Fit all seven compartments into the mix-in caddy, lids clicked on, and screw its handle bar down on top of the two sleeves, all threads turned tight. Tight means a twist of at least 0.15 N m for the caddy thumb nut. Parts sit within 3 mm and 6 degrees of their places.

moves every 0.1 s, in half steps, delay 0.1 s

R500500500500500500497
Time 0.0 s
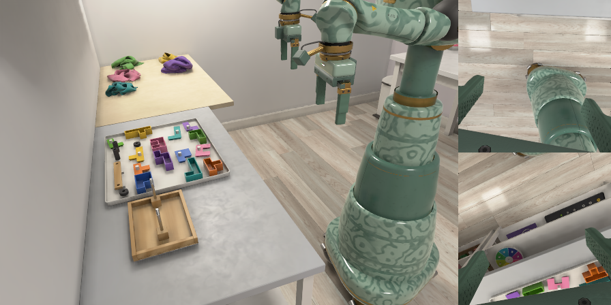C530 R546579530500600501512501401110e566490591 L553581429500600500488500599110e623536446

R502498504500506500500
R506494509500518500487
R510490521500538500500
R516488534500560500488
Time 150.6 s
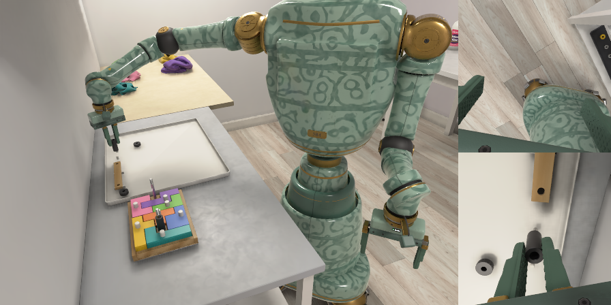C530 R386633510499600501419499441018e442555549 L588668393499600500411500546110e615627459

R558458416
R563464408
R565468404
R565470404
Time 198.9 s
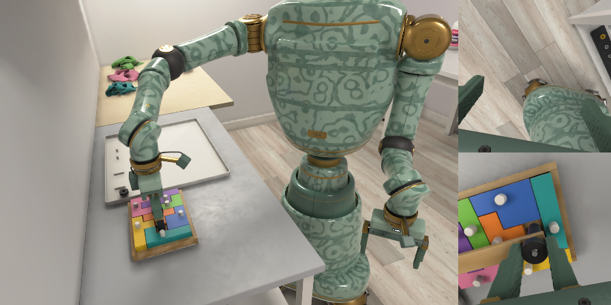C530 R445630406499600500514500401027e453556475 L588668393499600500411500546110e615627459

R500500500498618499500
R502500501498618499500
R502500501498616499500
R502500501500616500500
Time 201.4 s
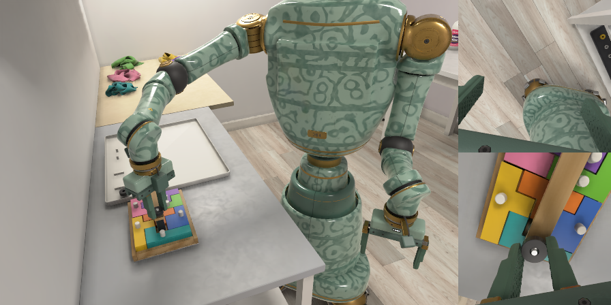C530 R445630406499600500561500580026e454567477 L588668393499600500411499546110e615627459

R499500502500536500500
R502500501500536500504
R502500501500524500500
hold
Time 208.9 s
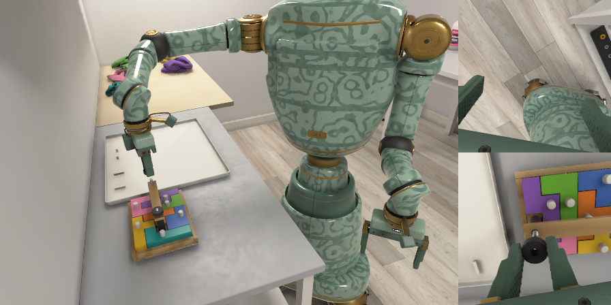C530 R435623439499600500543501410027e438551510 L588668393499600500411500546110e615627459

hold
hold
R500500500
R500504500
R502508501
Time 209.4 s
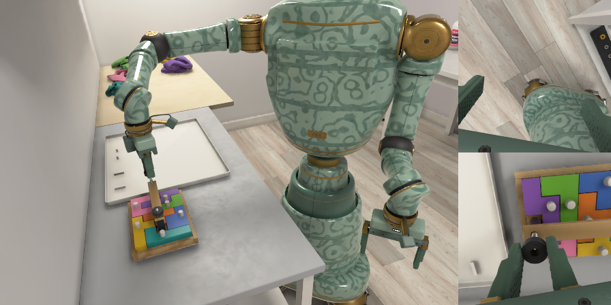C530 R435623439499600501543501410027e438552509 L588668393499600500411499546110e615627459

R502510501
R502510501
R502510501
R502510501
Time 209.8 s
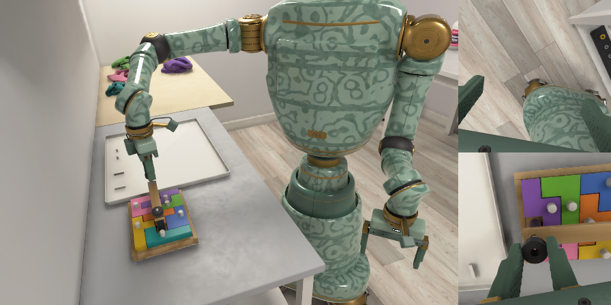C530 R435625439499600501543501410027e438553509 L588668393499600500411500546110e615627459

R500510500
R500510500
R500510500
R502510501
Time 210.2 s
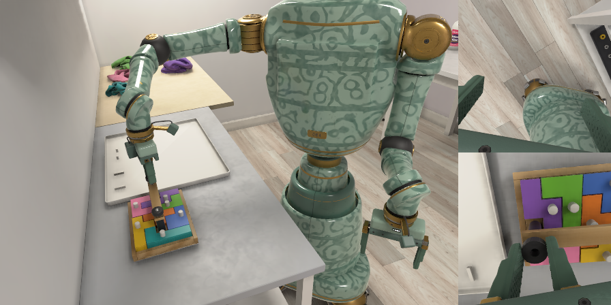C530 R435628439499600501543501410027e438554509 L588668393499600500411500546110e615627459

R502510501
R502508501
R502506501
R500500500
hold
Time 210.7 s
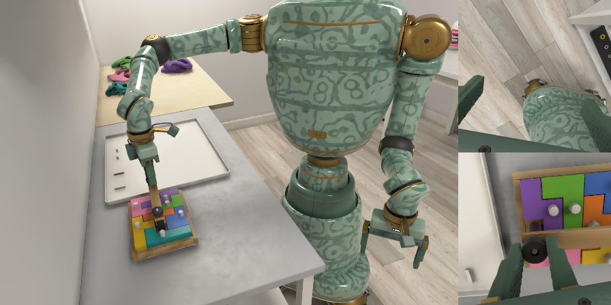C530 R435629439499600500543501410027e439555508 L588668393499600500411499546110e615627459

hold
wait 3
R503500499499546497505
R503500499499596497500
R503500499500616500500
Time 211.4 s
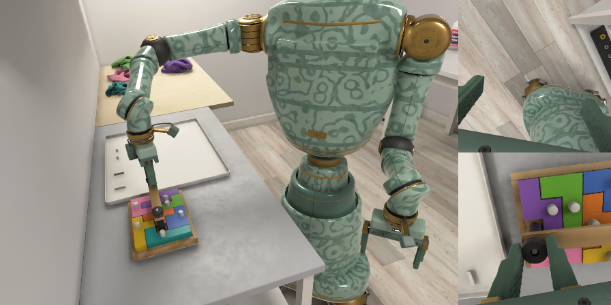C530 R435629439499600500532501405027e439555508 L588668393499600500411500546110e615627459

R501500498500616500500
R501500498498618499500
R500500500498618499500
R500500500500618500500
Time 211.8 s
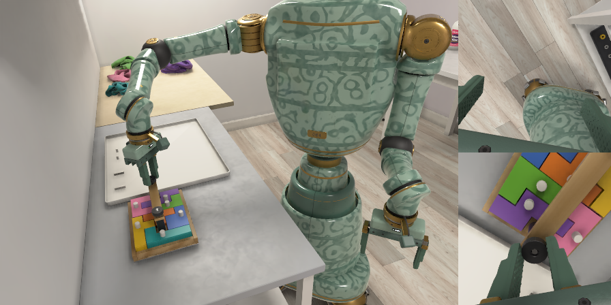C530 R435629439500600501449500414027e439558509 L588668393499600500411500546110e615627459

R500500500500618500500
R500500500500618500500
R500500500500618500500
R500500500498618499500
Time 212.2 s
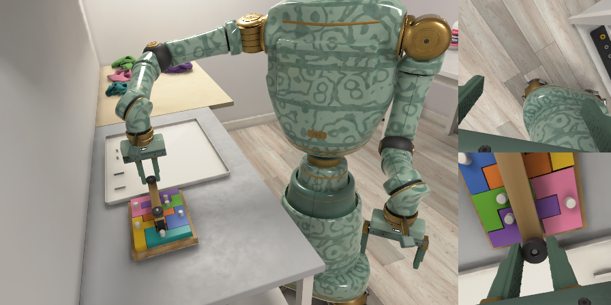C530 R435629439500600501401500484027e439560509 L588668393499600500411499546110e615627459

R502500501498618499500
R502500501500616500500
R502500501500618500500
R502500501500618500500
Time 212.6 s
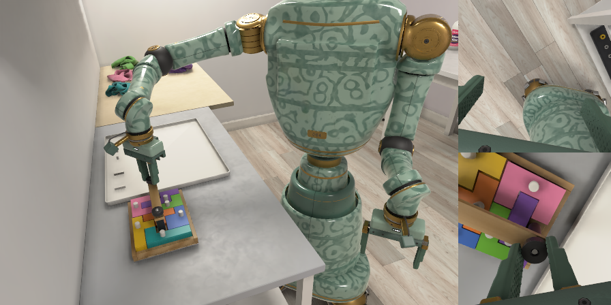C530 R435629439500600501423499564027e439563510 L587668393499600500411500546110e615627459

R502500501500618500500
R502500501500618500500
R502500501498616499500
R502500501498618499500
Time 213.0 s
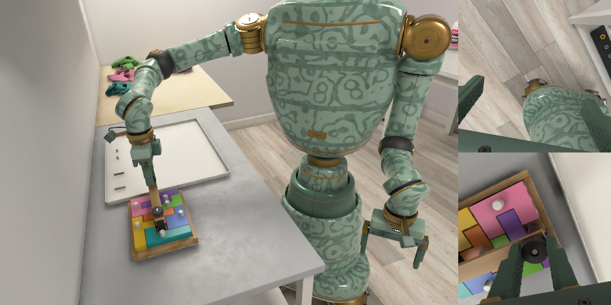C530 R435629439499600501500499600027e440566510 L587668393499600500411500546110e615627459

R502500501500618500500
R502500501500618500500
R502500501498618499500
R502500501498618499500
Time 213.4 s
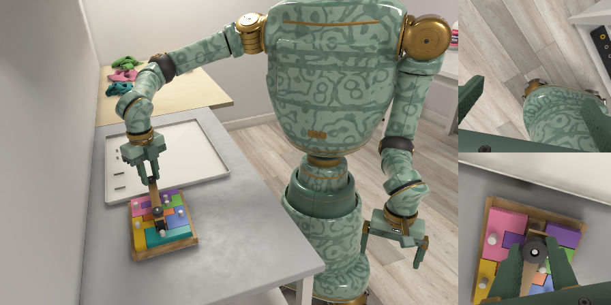C530 R435629439499600501576500565027e441570511 L588668393499600500411500546110e615627459

R502500501498610499500
R502500501500570500500
hold
hold
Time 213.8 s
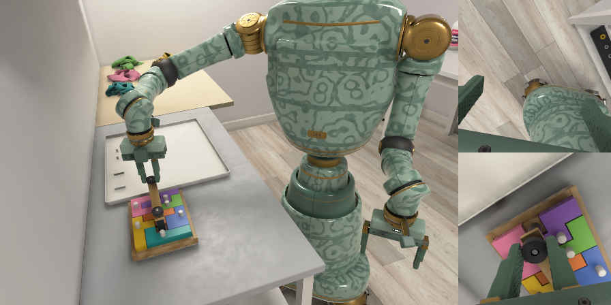C530 R435629439499600500600501498027e442573511 L588668393499600500411499545110e615627459

R502500501500500500500
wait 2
R502500501501454498510
R502500501500408500500
R502500501500390500500
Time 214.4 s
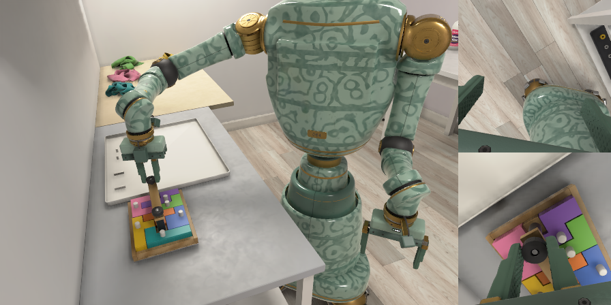C530 R435629439500600501600500508029e442573511 L588668393499600500411500546110e615627459

R500498500500388500500
R498498499500388500500
R500498500500388500500
R500498500500388500500
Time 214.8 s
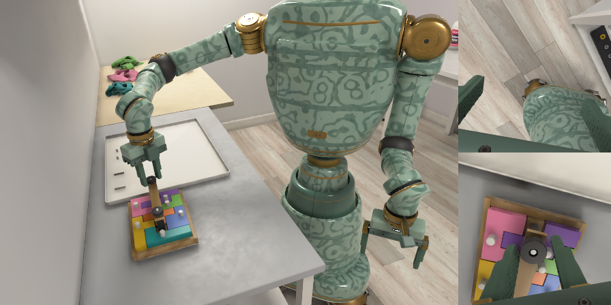C530 R435629439500600501562500578037e441569511 L588668393499600500411500546110e615627459

R500498500500388500500
R499498502499390502500
R502498501499390502500
R502498501500390500500
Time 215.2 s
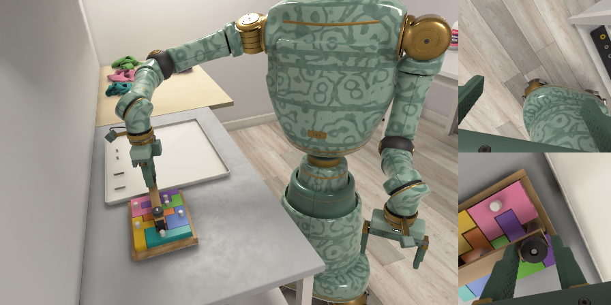C530 R435629439500600501484499599037e440566510 L588668393499600500411500546110e615627459

R500500500500388500500
R500500500500388500500
R500498500500388500500
R502498501500388500500
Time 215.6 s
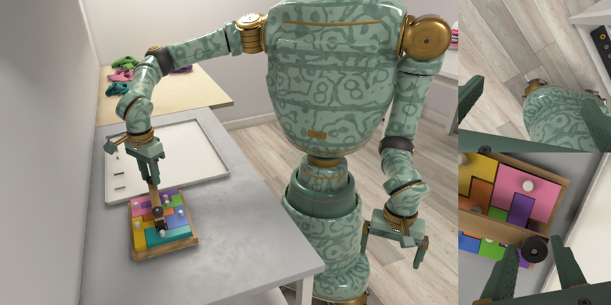C530 R435629439500600500417499556037e439563510 L588668393499600500411500546110e615627459

R500498500500388500500
R500498500500390500500
R500500500500388500500
R500498500500388500500
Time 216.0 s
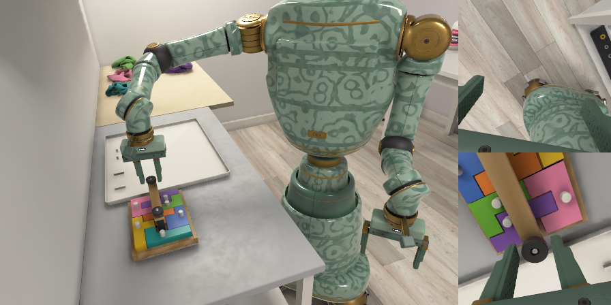C530 R435629439500600501403500478037e439560510 L588668393499600500411500546110e615627459

R502498501500388500500
R502498501500388500500
R500500500500388500500
R500498500500390500500
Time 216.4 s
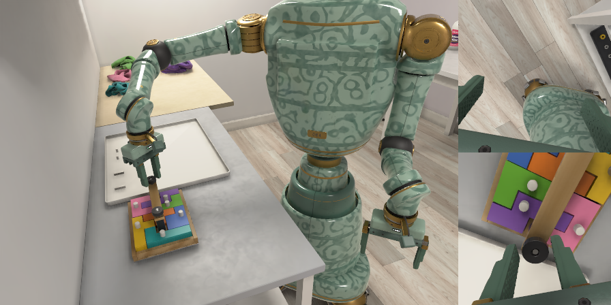C530 R435629439500600500451500413037e439558509 L588668393499600500411500546110e615627459

R500500500500388500500
R502498501500388500500
R502498501500404500485
R500498500500482500500
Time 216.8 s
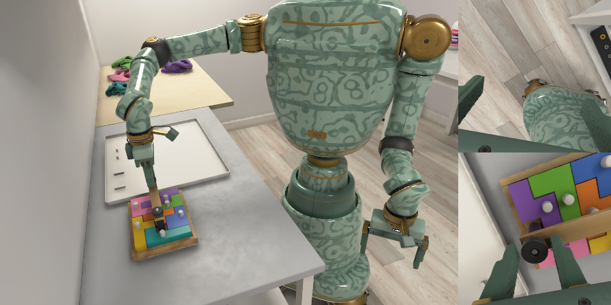C530 R435629439500600500530500405037e439556509 L588668393499600500411500546110e615627459

R500500500500566500500
R500500500500610500500
R500500500500618500500
R500500500500616500500e501504498
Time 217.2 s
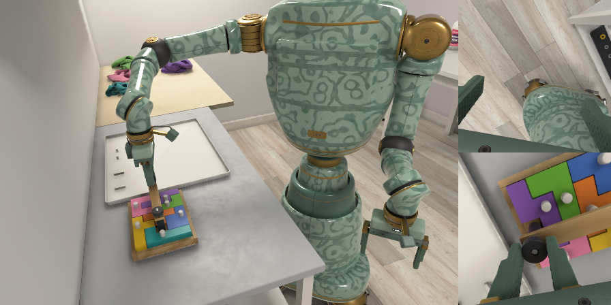C530 R435629439500600500505500400027e439557509 L588668393499600500411500546110e615627459

R500500500500616500500
R500500500500618500500
R502500501500618500500
R502500501500616500500
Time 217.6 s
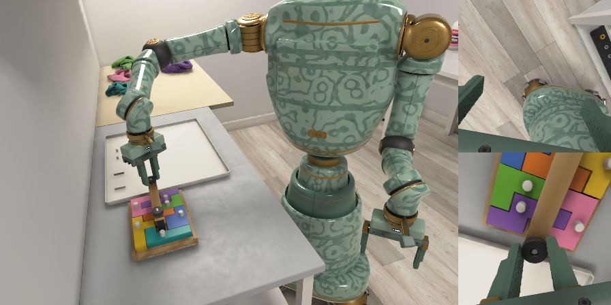C530 R435629439499600500428500431027e439558509 L588668393499600500411499546110e615627459

R502500501498616499500
R502500501498618499500
R502500501498618499500
R502500501501616498500
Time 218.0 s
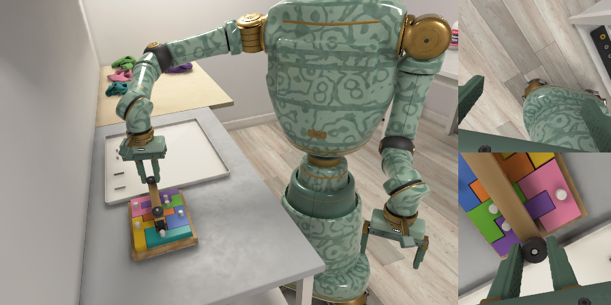C530 R435629439499600500401499510027e439561510 L588668393499600500411500546110e615627459

R502500501501616498500
R502500501500616500500
R502500501498616499500
R502500501498618499500
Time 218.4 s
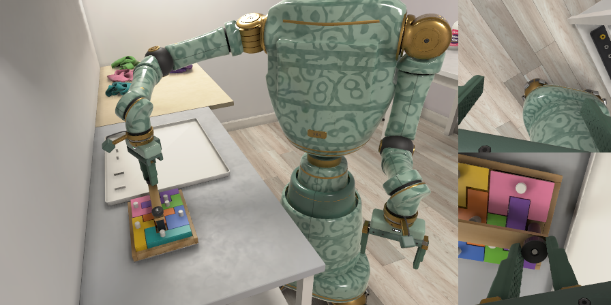C530 R435629439499600501442499582027e440564510 L588668393499600500411499546110e615627459

R502500501500618500500
R502500501500616500500
R502500501500616500500
R502500501498618499500
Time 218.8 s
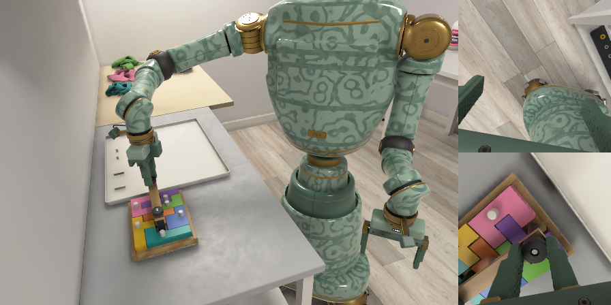C530 R435629439499600500524500597027e440567510 L587668393499600500411500546110e615627459

R502500501498616499500
R502500501500616500500
R502500501500616500500
R502500501498618499500
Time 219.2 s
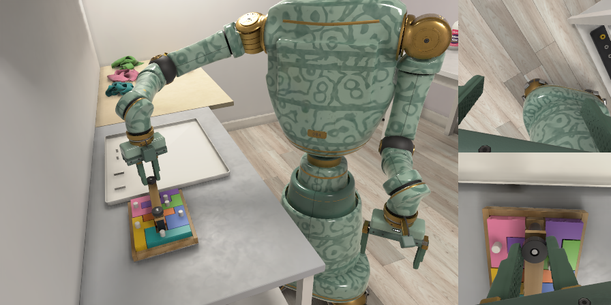C530 R435629439499600501589501545027e441571511 L588668393499600500411499546110e615627459

R502500501498608499500
R502500501498568499500
R500500500501526498500
hold
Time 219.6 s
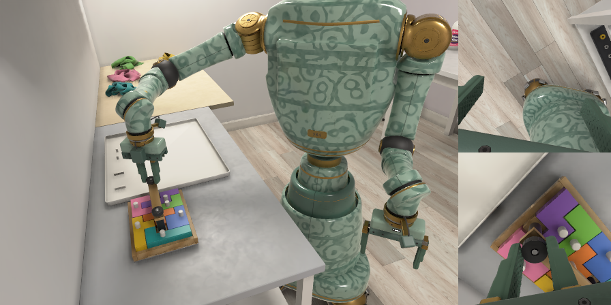C530 R435629439499600500597501475027e442574511 L588668393499600500411499546110e615627459

hold
R500500500498452499510
R500500500500404500500
R500500500499384502500
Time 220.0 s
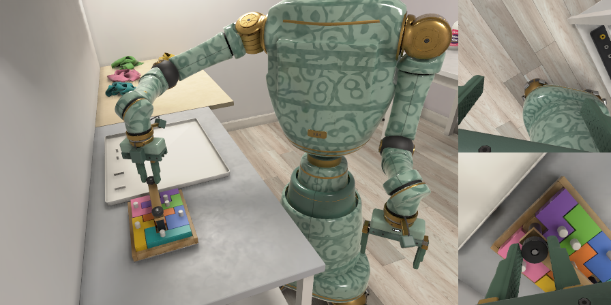C530 R435630439500600501599500485037e442574511 L588668393499600500411499546110e615627459

R502498501500384500500
R502498501500384500500
R500498500500384500500
R500500500500384500500
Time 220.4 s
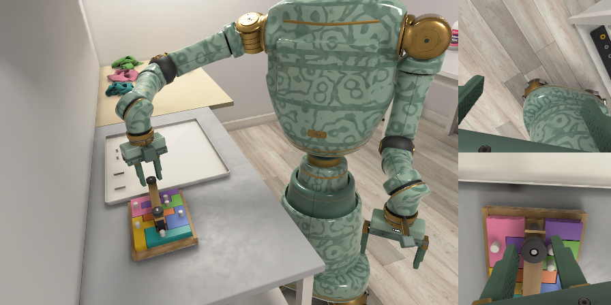C530 R435630439500600501576500564037e441570511 L588668393499600500411500546110e615627459

R500498500500384500500
R500498500500384500500
R502498501500384500500
R502500501500384500500
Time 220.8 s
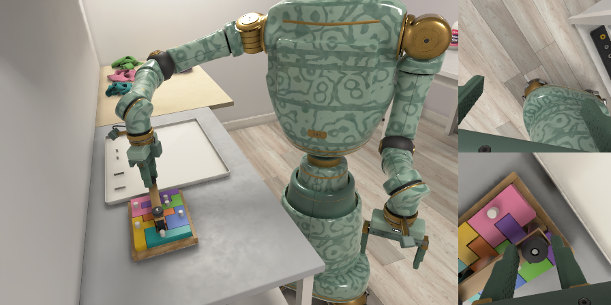C530 R435630439500600501501499600037e440566510 L588668393499600500411500546110e615627459

R500498500500384500500
R500498500500382500500
R502498501500382500500
R502498501500384500500
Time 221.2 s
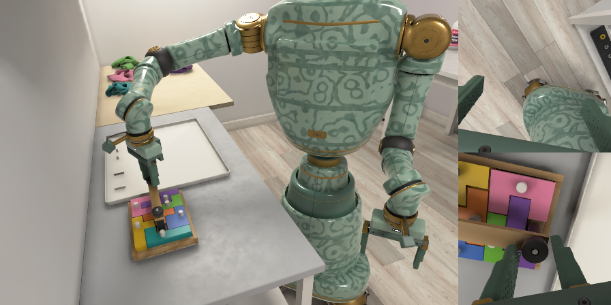C530 R435630439500600501425499566037e439563510 L588668393499600500411500546110e615627459

R500498500500384500500
R500500500500384500500
R500500500500386500500
R500498500500384500500
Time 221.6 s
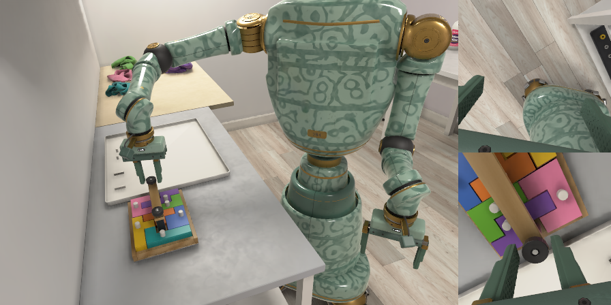C530 R435630439499600501401500487037e439561509 L588668393499600500411500546110e615627459

R502498501500384500500
R502498501500384500500
R501500503500384500500
R500498500500384500500
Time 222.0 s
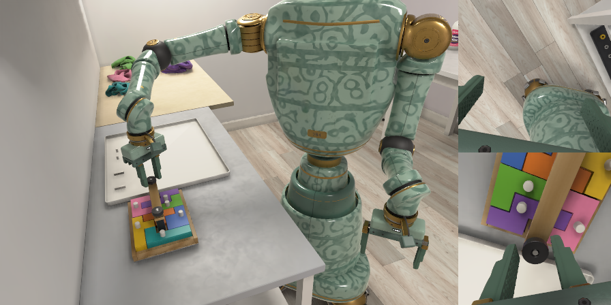C530 R435630439499600501445500417037e439558509 L588668393499600500411499546110e615627459

R500498500501384498500
R500498500500384500500
R500500500500400500485
R500500500500480500500
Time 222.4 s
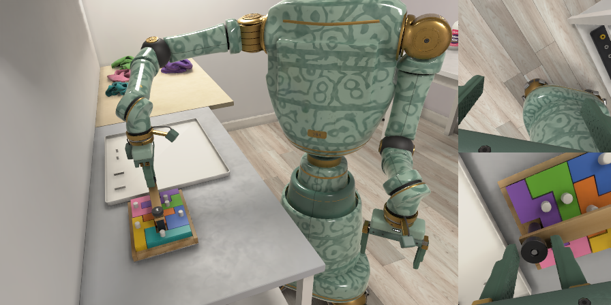C530 R435630439500600500527500404037e439556509 L588668393499600500411499546110e615627459

R502500501500564500500
R502500501500608500500
R502500501500618500500
R502500501500618500500
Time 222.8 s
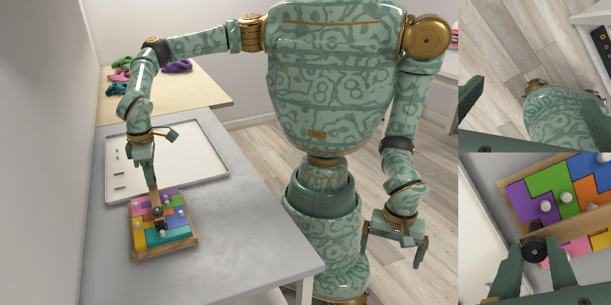C530 R435630439499600500503500400027e439556509 L587668393499600500411500546110e615627459

R502500501500618500500
R502500501498616499500
R502500501498616499500
R502500501500616500500e500506500
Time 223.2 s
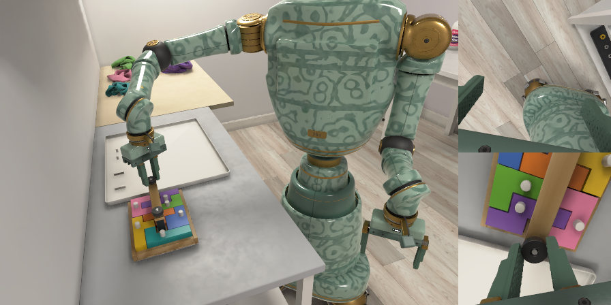C530 R435630439499600500426500433027e439559509 L588668393499600500411500546110e615627459

R502500501500616500500
R502500501498618499500
R502500501498618499500
R502500501501616498500
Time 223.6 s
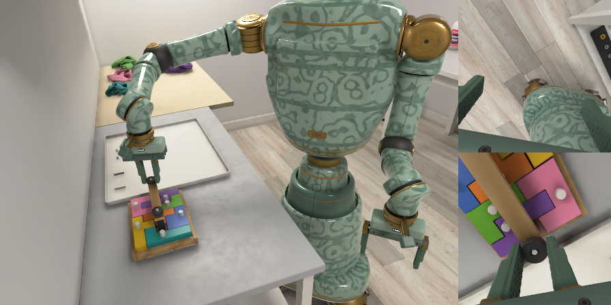C530 R435630439499600500401499512027e439561510 L588668393499600500411500546110e615627459

R502500501501616498500
R502500501500616500500
R502500501500618500500
R502500501498618499500
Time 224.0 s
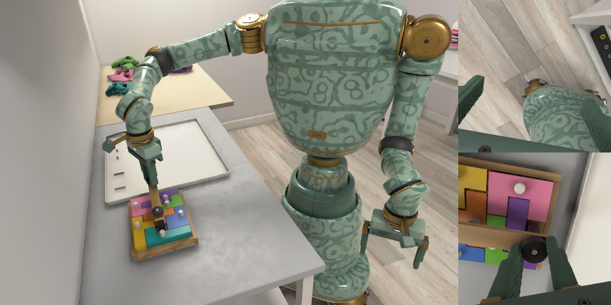C530 R435630439500600501444499583027e439564510 L588668393499600500411499546110e615627459

R502500501498616499500
R502500501500616500500
R502500501500616500500
R502500501500616500500
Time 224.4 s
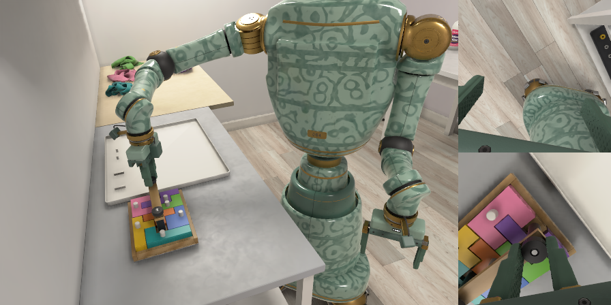C530 R435630439499600500527500596027e440567510 L588668393499600500411500546110e615627459

R502500501500618500500
R502500501498618499500
R502500501498616499500
R502500501500616500500
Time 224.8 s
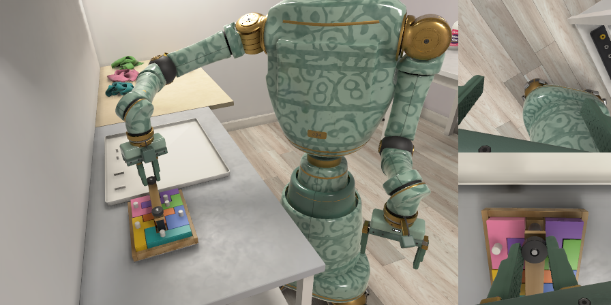C530 R435630439499600500590500543027e441571511 L588668393499600500411499546110e615627459

R502500501501608498500
R502500501500570500500
hold
hold
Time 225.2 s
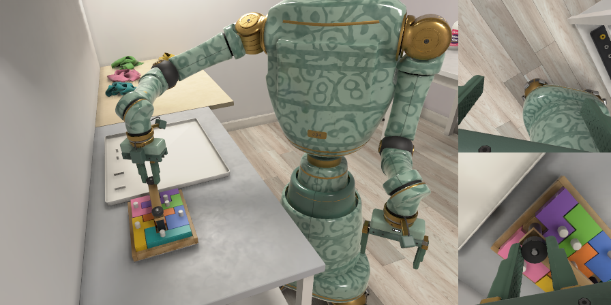C530 R435630439499600501596501472027e442574511 L588668393499600500411499546110e615627459

hold
R502500501501452498510
R502500501500404500500
R500500500500384500500
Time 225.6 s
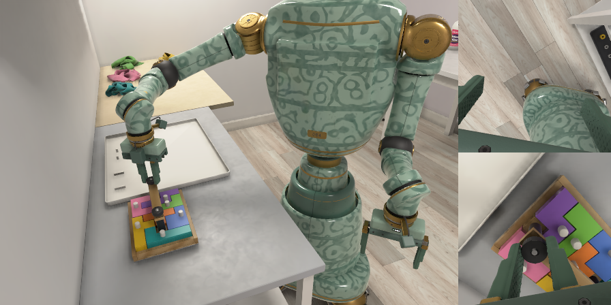C530 R435630439499600501599501483028e442574510 L587668393499600500411499546110e615627459

R499498502500382500500
R500498500500382500500
R500498500500382500500
R500498500500384500500
